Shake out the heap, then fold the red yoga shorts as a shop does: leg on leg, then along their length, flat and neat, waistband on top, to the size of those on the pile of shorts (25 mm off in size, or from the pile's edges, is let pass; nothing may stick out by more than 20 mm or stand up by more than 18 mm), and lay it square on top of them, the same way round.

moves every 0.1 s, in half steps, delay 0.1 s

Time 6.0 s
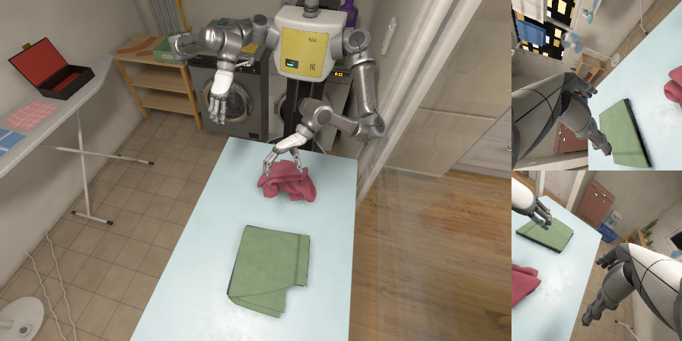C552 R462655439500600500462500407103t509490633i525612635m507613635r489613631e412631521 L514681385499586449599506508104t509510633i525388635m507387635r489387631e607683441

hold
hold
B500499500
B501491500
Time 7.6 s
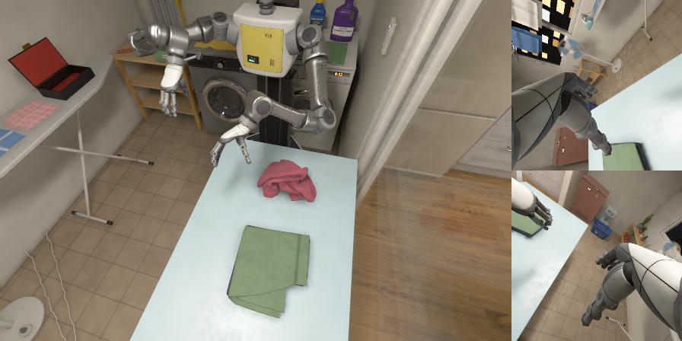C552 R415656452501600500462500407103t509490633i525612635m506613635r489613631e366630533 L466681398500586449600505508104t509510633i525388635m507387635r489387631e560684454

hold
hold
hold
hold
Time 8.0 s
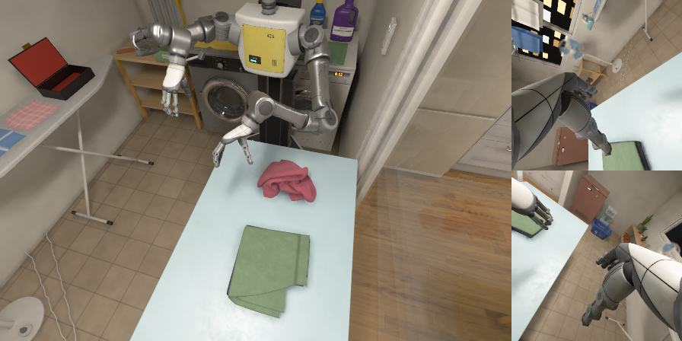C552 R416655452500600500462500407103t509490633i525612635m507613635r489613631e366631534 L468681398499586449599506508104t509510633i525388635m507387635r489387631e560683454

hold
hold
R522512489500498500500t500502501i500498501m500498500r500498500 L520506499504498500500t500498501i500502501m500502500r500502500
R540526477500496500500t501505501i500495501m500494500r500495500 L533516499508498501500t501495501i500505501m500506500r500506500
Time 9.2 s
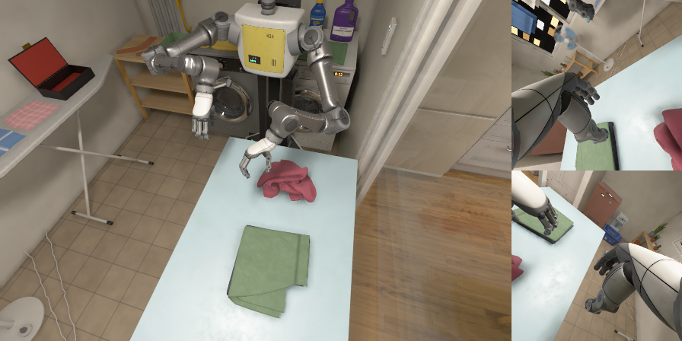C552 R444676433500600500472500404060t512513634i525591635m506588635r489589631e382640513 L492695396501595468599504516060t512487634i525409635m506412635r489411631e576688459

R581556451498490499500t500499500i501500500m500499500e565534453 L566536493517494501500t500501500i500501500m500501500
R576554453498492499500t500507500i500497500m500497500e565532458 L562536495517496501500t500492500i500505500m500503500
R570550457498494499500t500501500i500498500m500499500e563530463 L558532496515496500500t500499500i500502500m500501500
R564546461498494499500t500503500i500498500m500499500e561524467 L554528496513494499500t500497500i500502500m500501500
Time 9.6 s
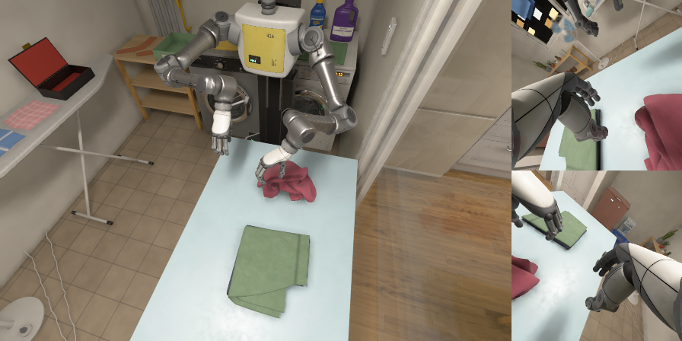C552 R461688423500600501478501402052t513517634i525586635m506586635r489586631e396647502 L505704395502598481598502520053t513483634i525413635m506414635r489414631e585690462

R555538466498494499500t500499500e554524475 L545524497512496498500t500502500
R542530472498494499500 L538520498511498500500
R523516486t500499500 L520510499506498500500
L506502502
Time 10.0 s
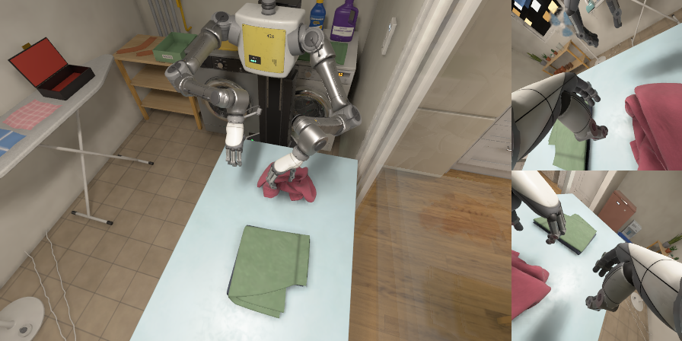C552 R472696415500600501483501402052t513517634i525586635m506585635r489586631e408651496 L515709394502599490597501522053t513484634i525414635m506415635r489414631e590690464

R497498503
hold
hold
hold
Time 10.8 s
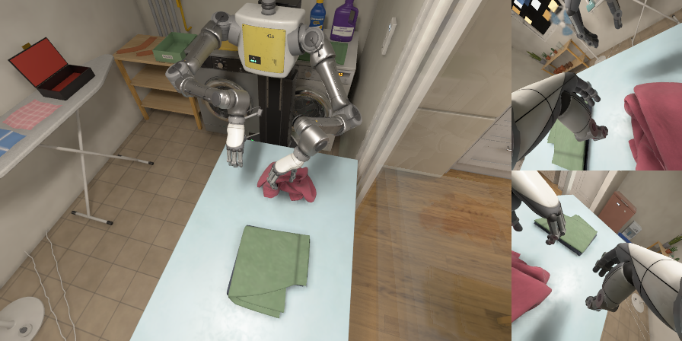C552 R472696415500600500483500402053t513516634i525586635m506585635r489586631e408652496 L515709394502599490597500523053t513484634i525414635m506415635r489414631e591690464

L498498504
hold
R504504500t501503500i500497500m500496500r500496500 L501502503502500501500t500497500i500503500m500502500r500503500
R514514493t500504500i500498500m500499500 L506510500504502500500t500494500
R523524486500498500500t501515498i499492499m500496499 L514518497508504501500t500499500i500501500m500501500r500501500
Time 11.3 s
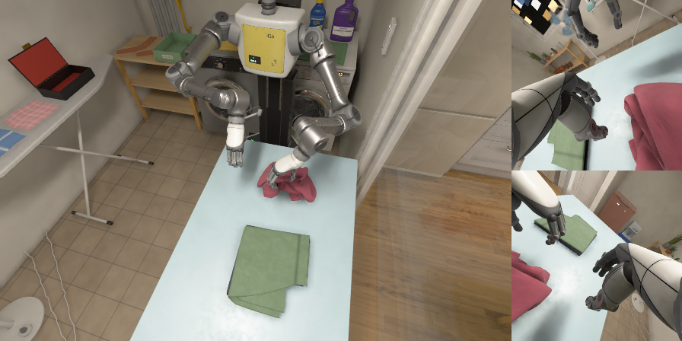C552 R473697415500600500483500402051t513517634i525585635m506584635r489585631e409652496 L515709394502600490597500523052t513484634i525415635m506415635r489414631e591690465

R530532480t500501500i500498500m500498500 L518524494510504502500t500498500i500502500m500501500r500501500
R535538478t500506500i500496500m500496500r500499500 L519528495512504503500t500501500i500501500
R538540477498498499500t499495501i500502501m500500501 L519530495513506501500
R540542476i500501500m500501500 L522532494514506502500
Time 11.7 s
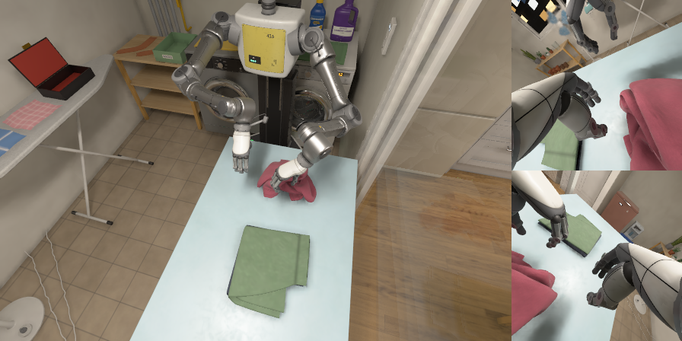C552 R479704411500600501484501401040t514524634i525580635m506580635r489582631e416654493 L518715393501600497598500520047t513481634i525417635m506417635r489416631e591690465

R541546474498496499500 L522534494514506502500
R542546472 L522534494514506503500
R541544474t500499500 L520534493514506503500
R539542475497498501500 L519532495513504501500
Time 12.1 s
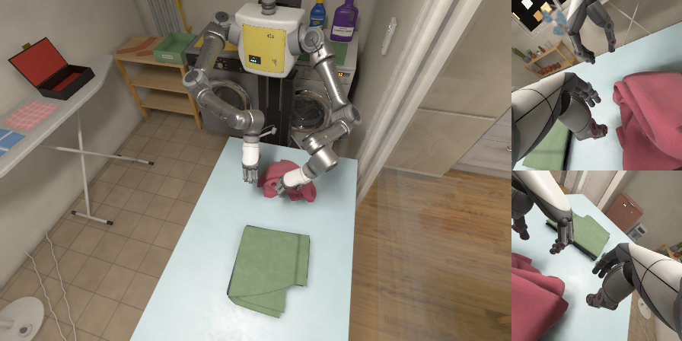C552 R488714405500600501486501401044t514521634i525581635m506581635r489582631e427658491 L523722391499600508599500515048t513481634i525417635m506417635r489417631e590689463

R535540478 L519530497513504501500
R532534481498498499500e561502493 L517526496511504500500
R528528484498498499500e557494493 L515520495508504501500
R518516488e543494496 L510512498506502500500
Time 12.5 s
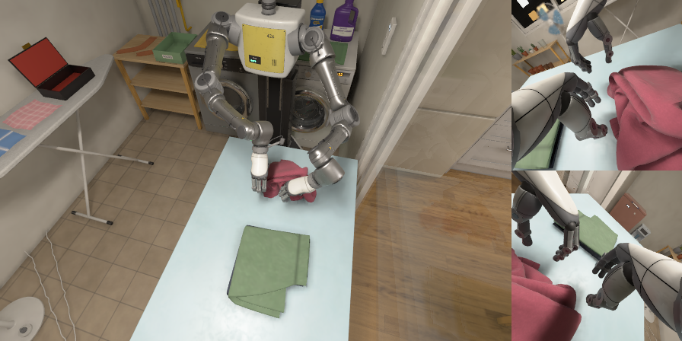C552 R496723399500600501487501401044t514520634i525581635m506581635r489582631e440660489 L527730390498598518599500512048t513481634i525417635m506417635r489417631e587688462

R507506499 L506506502
hold
L498496504
hold
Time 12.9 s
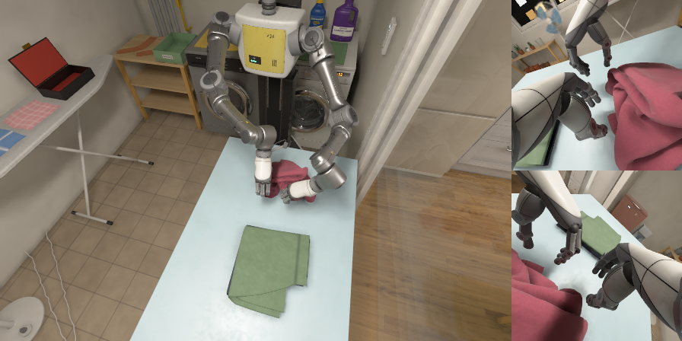C552 R498725397500600500488500401044t514520634i525581635m506581635r489582631e444659489 L529732390498598521599500511048t513481634i525417635m506417635r489417631e586687461

R499498502
R499500502 L498500504
R498506504 L498508506
R498516504e515502500 L496520509
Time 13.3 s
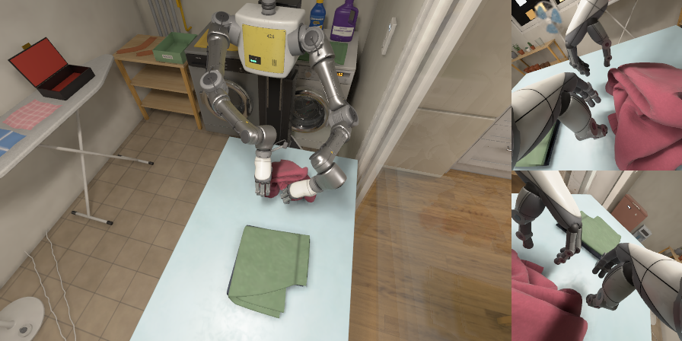C552 R498725397500600500488500401044t514520634i525581635m506581635r489582631e445659489 L529732390498598521599500511048t513481634i525417635m506417635r489417631e585687461

R498524504e520500499 L495526511
R498528504e522502498 L495528511
R498532504e521504502 L497528512
R498534504e523512503 L497526512
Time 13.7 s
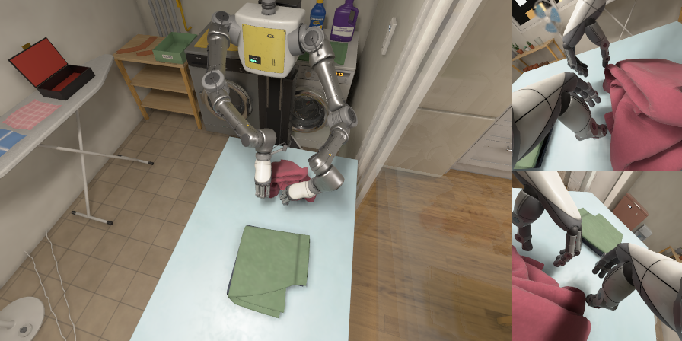C552 R498730397499600500488500401044t514520634i525581635m506581635r489582631e446659489 L528737391498598521599500511048t513481634i525417635m506417635r489417631e585690462

R498536504e524518505 L498520510
R496536505 L497514512
R496534505 L499512513
R498532506 L498512514500502500500
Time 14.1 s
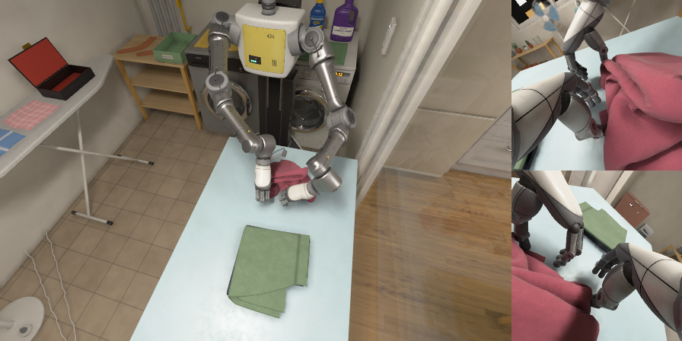C552 R498739397500600500488500401044t514520634i525581635m506581635r489582631e449662489 L528742393498598521599500511048t513481634i525417635m506417635r489417631e585692464

R498528504 L499512513
R498520504 L497510512
R498512506
L500506506
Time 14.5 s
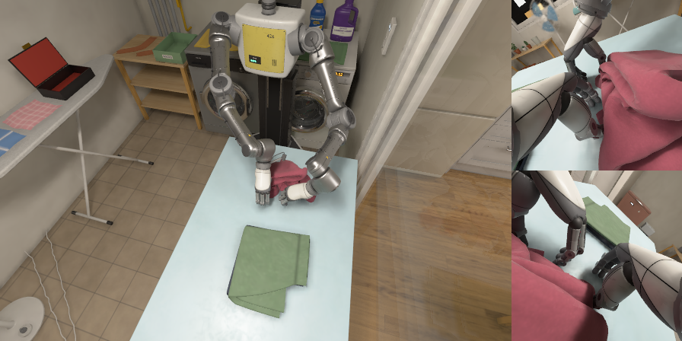C552 R498744397500600500488500401045t514520634i525581635m506581635r489582631e453665490 L527744395498598520599500510047t513481634i525417635m506418635r489417631e585694465

Lm500499501
hold
R499510502498500499500t500501500i500499500m500498500r500498500 Lt500499500i500501500m500500501r500501500
R499508502t501504500i500496500m500495500r500495500 Lt501495500i500505500m500504500r500505500
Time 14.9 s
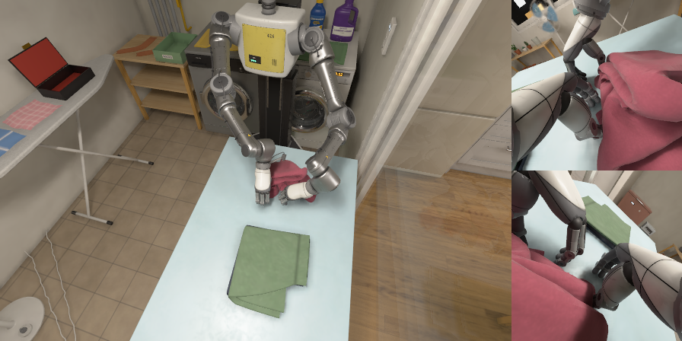C552 R498744397500600501488501401044t514521634i525581635m506581635r489582631e453665490 L527744395498598520599500510047t513481634i525417635m506418635r489417631e586694465

R498506504i500496500r500495500 L501504503
R498504504i500496500m500495500r500495500 L501502503i500505500r500505500
Ri500496500m500495500r500495500 Lt501496500i500505500m500504500r500505500
Ri500496500m500495500r500495500 Lt501496500i500504500m500504501r500505500
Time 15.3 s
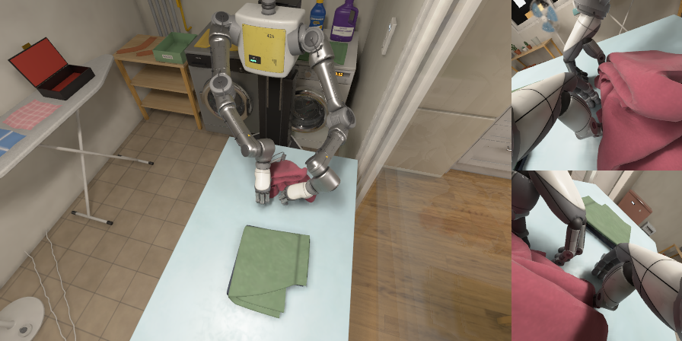C552 R498744398500600501488501401038t514521634i525577635m506576635r489576631e453665490 L527744395498598520599500510040t514478634i524422635m506421635r489422631e586694465

Rt501504500i500496500m500495500r500495500 Lt501496500i500505500m500504501r500505500
Rt501505500i500496500m500495500r500495500 Lt501496500i500505500m500504500r500505500
Ri500496500m500495500r500495500 Lt501496500i500505500m500505500r500505500
Rt501506500i500496500m500495500r500495500 Lt501496500i500505500m500505500r500505500
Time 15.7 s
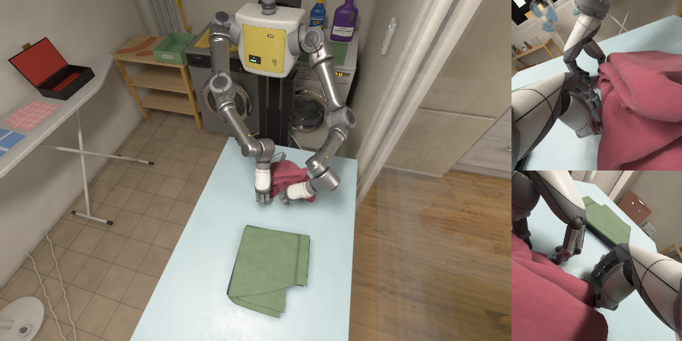C552 R498744397500600501488501401032t514521634i525572635m506569635r489570631e453665490 L527744395498598520599500510031t515474634i525429635m506425635r489428631e586694465

Ri500496500m500495500r500495500 Lt501495500i500505500m500504500r500505500
Rt500502500i500496500m500495500r500495500 Lt501495500i500505500m500505500r500505500
R497506501i500496500m500495500r500495500 Lt501495500i500505500r500505500
Ri500496500m500495500r500495500 Lt501495500i500505500m500504500r500505500
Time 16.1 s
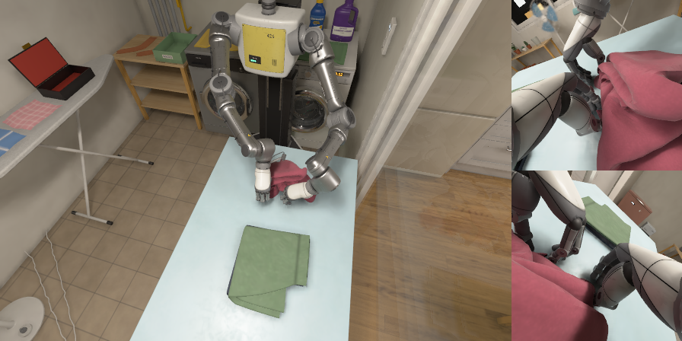C552 R498744398500600501488501401025t514523634i525566635m506563635r489563631e453665490 L527744395498598520599500510021t515470634i525435636m506430635r489435631e586694465

Ri500495500m500495500r500495500 Lt501495500i500506500m500504500r500505500
Ri500495500m500495500r500494500 Lt501495500i500506500m500504501r500505500
Ri500495500m500495500r500494500 Lt501494500i500506500m500504501r500505500
Ri500495500m500495500r500495500 Lt501494500i500507499m500505500r500505500
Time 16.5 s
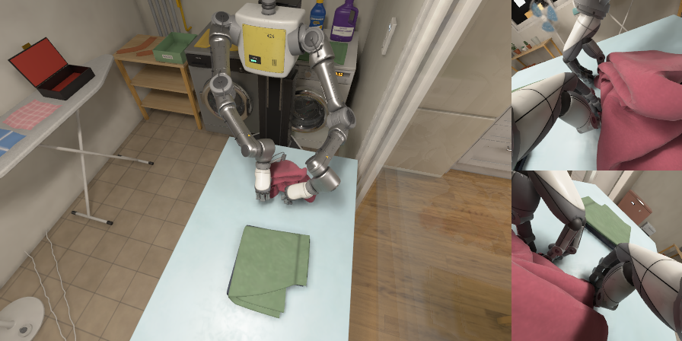C552 R498744397500600501488501401020t514522634i525561635m506556636r489556632e453665490 L527744395498598520599500510011t516465635i525441636m507435635r489441631e586694465

Ri500495500m500496500 Lt501494500i500507499m500505500r500505500
Ri500495500 Lt501493500m500505500r500505500
Rt501506500i500496499 Lt501492499m500505500
Rt502520497i498493497m500496498 Lt501496499m500505500
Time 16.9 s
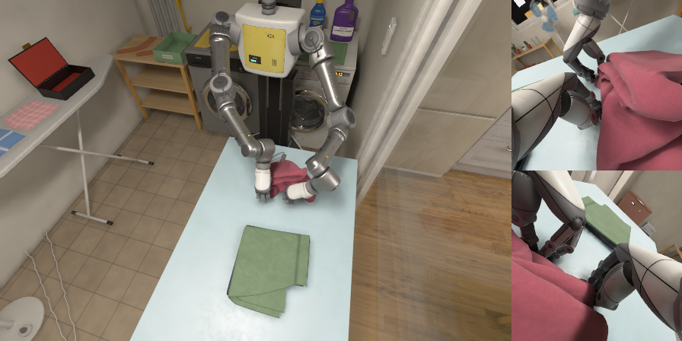C552 R498744397500600501488501401014t514522634i525555636m506551636r489552632e453665490 L527744395498598520599500510001t516461636i526446636m507441635r489447632e586694465

Rt504534491i496486494m499492496 Lm500505500
Rt505541485i495482491m499490494 Lt501494498i499503499m500501500
Rt504532487i497484492 Lt502480494i497510496m500502498
Rt503532486i497483491 Lt504467486i495517492m499505496
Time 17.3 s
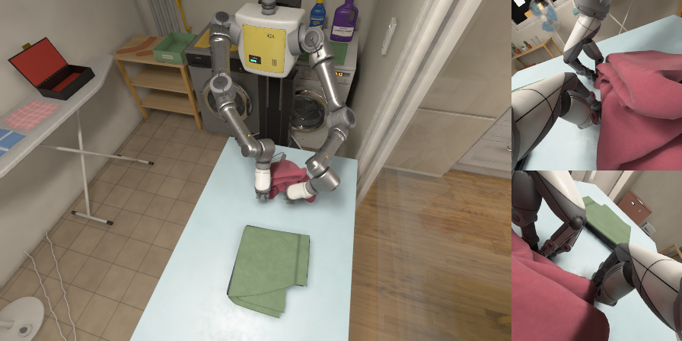C552 R498744397500600501488501401000t516535633i522549634m505548634r489551632e453665490 L527744395498598521599500510000t517461636i526447636m507447635r489449631e586694465

Rt503532486 Lt506458479i493522489m499508495
R498502504t504532486 Lt505459480
R496496505t504532486 L500494500500496500500t505461480
R494488504t504532486i495483491 L501486498498494499500t505462480
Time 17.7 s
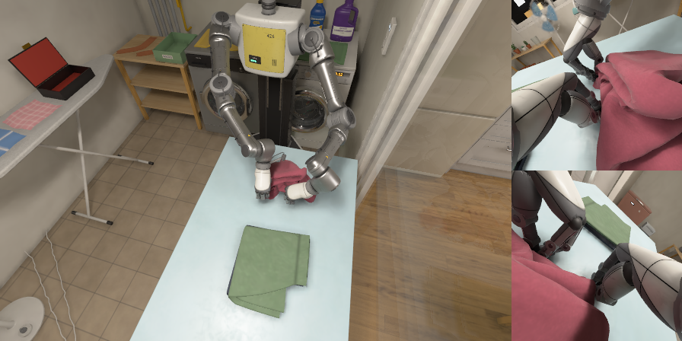C552 R498744397500600500488500401000t516537633i523549634m506549634r489551632e453665490 L527744395498598521599500510000t517457635i526445636m506451632r489449631e586694465

R490478504500502500500t504532486 L500476496497494501500t504465483i493522490m500503499
R489468506t503530486m500497498 L500470494497492501500t503473488i494518492m500501500
R487464505500502500500t502525488 L500466494496490498500t502481493i496514495m500498501
R489464506500502500500t502523488 L501464492496490498500t502481493m500499500
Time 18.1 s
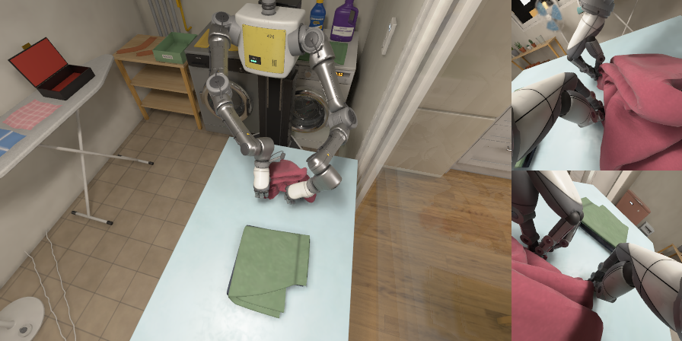C552 R496741397500600500487500401000t518546631i525550634m505543631r489551632e449663490 L528741394497598519599500515000t517457635i527445636m506450633r489449631e587694465

R489464506500504500500t502522489 L499462491496490500500t502481493
R487462505t502522489i493481490 L499462491496490500500t502481493
R487462505500502500500t502522489i494483491m501502500r500505500 L501464492498490499500t502482493
R487464505500502500500t502522489i494484491 L501464492498492499500t502482493m500501500
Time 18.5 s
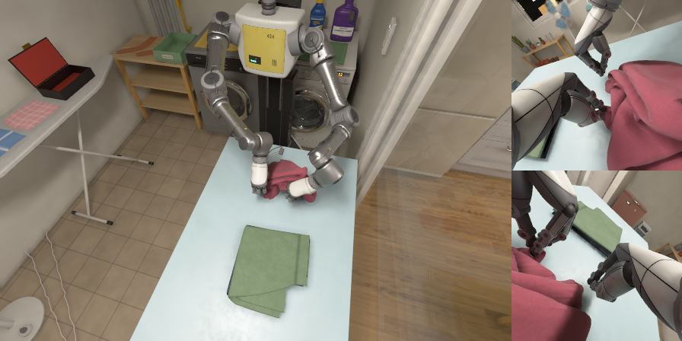C552 R494733398500600500485500401000t518547630i526552635m505543631r489551631e444658489 L528734391496599516598500522000t518455635i529445636m506448633r489449631e590692465

R487468505t502521489m501501499r500503500 L499466493496492498500t502482493i493513495
R489470506500502500500t504517491i495484491m500501499 L500468494496492498500t502482493
R491472505t502508496i496489495m500502501 L500472496498492499500t502478491i494516494m500502499
R492478503500502500500t500499499i497493497m500504502 L500476496497494501500t503475489i495518492m500503498
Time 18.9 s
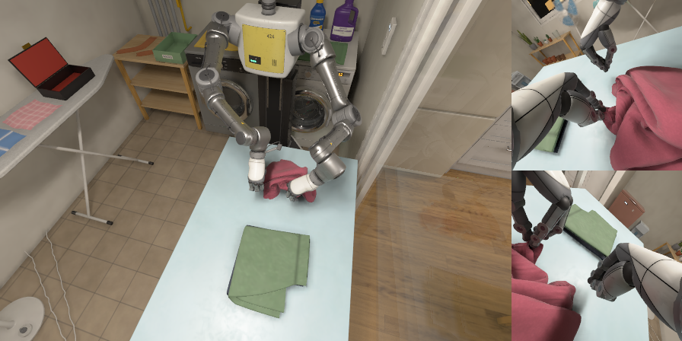C552 R491727398500600500484500401000t519549630i526554635m506546631r489555631e439655488 L528727389496599514596500528000t518455635i526444636m506448633r489449631e591690465

R494486504t498491502i499498500m500506504 Lt503471487i493519491m500504498
Rt498488502i500500501m500507504 Lt504469485i493521490m500505498
Lt504466482i495526488m500506497
Rm500505502 Lt504465481
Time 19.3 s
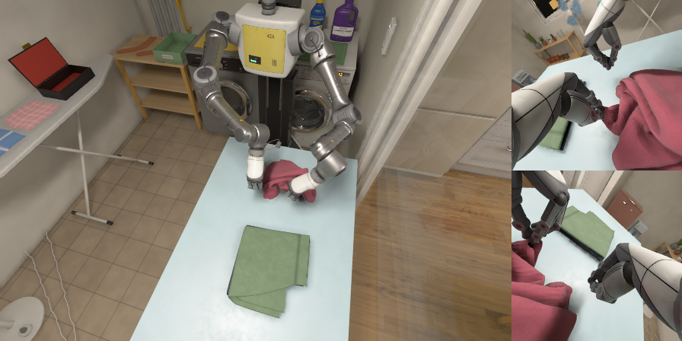C552 R490724398500600500483500401000t518544630i526555636m506549633r489555631e438653488 L528724388495599513595500531000t518453634i526442637m506449633r489449631e591690464

Rt502510497i499494497m500498499 Lt504466482
Rt505524491i497487493m499493496 Lt504466481
R500498504t499498503i502512502m500510501r500508500 Lt504466481
R504500506501500498500t498492503i502519504m501515503r500512500 Lt504466481
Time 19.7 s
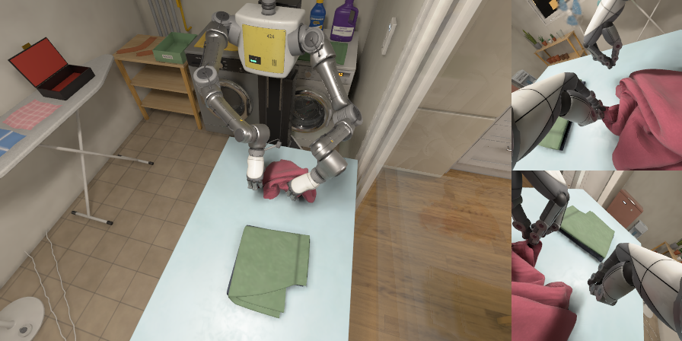C552 R490724398500600500483500401000t517542631i526549634m505551633r489555631e438653488 L528724388495599513595500531000t518453634i526443637m507449633r489449631e591690464

R508504508503502499500t498487502i500520502m501517502r500509499 Lt504466481
R512506512504502500500t498488500i500516500m501513500r500510500 Lt504466482
R516506513504502500500t498489500i499512499m500511500r500511500 Lt504466482
R517506511504502500500i498507499m500508500r500510501 Lt504466482
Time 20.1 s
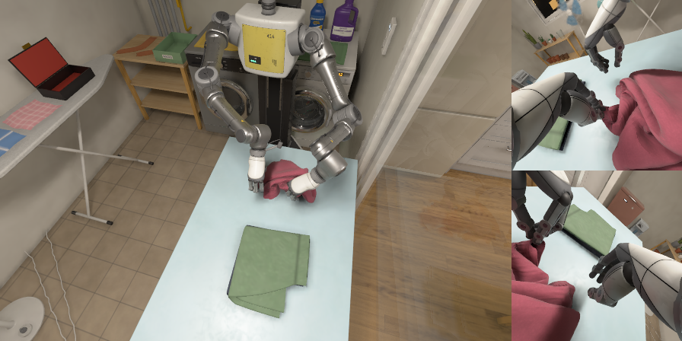C552 R492725399500600502482502402022t515531633i527570637m506569635r489567631e440653488 L528724388495599513595500531000t518453634i526443637m507449633r489449631e591690464

R517506511505502498500t499496501r500506500 Lt504466481
R518506514505502498500 Lt504466481
R516506513504502500500t500500501i499500500 Lt504466482
R514506512504502500500t500501500 Lt504466482
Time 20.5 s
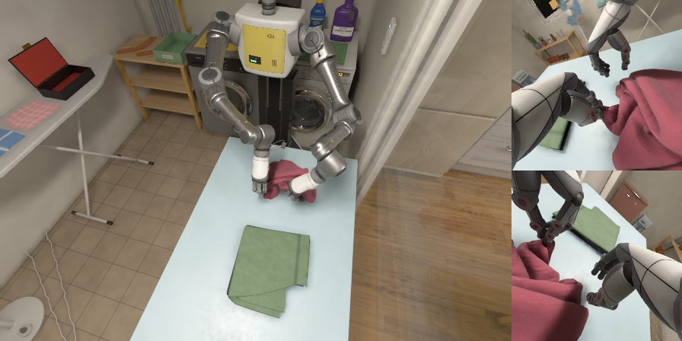C552 R496727401501600506481506402037t514523634i525577636m506577635r489578631e443654488 L528724388495599513595500531000t518453634i526443637m507449633r489449631e591690464

R512506512 Lt504466482
R507510509503502499500 Lt504466482
R500516504 Lt504466481
R498522504e521510502 Lt504466481
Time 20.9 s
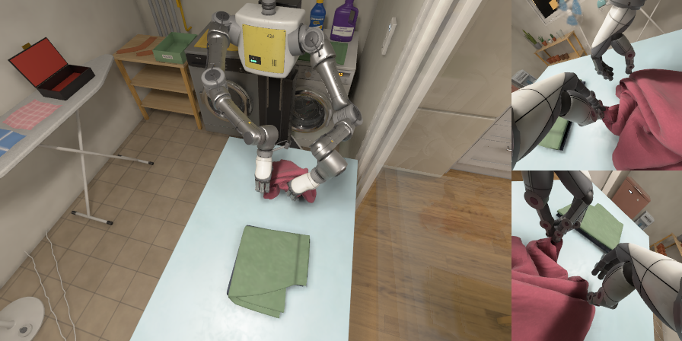C552 R499729403502600509479509403036t514524634i525577636m506577635r489578631e446655488 L528724388495599513595500531000t518453634i526443637m507449633r489449631e591690464

R500528504 Lt504466482
R502530505 Lt504466482
R502534505 Lt504466482
R500532504502500501500 Lt504466482
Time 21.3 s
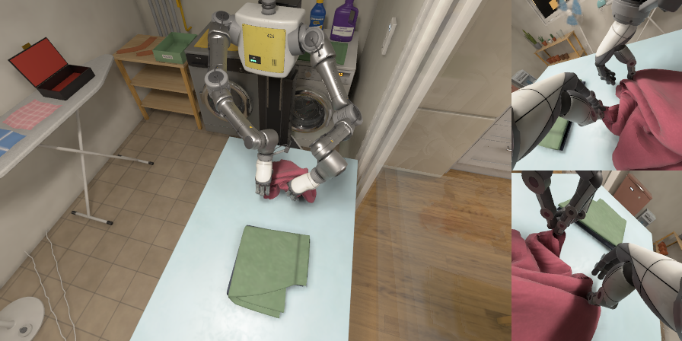C552 R499735403502600509479510403036t514525634i525577636m506577635r489578631e449658488 L528724388495599513595500531000t518453634i526443637m507449633r489449631e591689465

R502530505 Lt504466481
R502526505501500498500 Lt504466481
R501522507 Lt504466482
R498512506 Lt504466482
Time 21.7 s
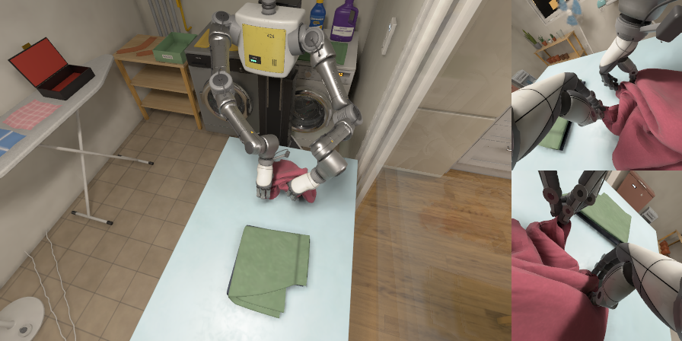C552 R500742403502599511479511403036t514525634i525577636m506577635r489578631e453662490 L528724388495599513595500531000t518453634i526443637m507449633r489449631e591689465

Lt504466482
Lt504466482
Lt504466481
Lt504466481
Ri501501499m501501500 Lt504466482
Lt504466482
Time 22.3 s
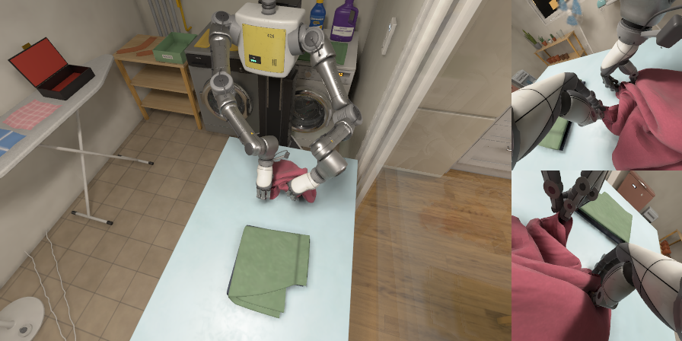C552 R500743403502599510479510403035t514524634i524576635m506577635r489578631e453662490 L528724388495599513595500531000t518453634i526443637m507449633r489449631e591689464

Ri501501500 Lt504466482
Rm500501501 Lt504466482
Rt500501500i500502501r500499500 Lt504466481
Rt500506499i499499500m500499500r500495500 Lt504466481
Rt501508499i499498500m500498500 Lt504466482
Rt500506499r500496500 Lt504466482
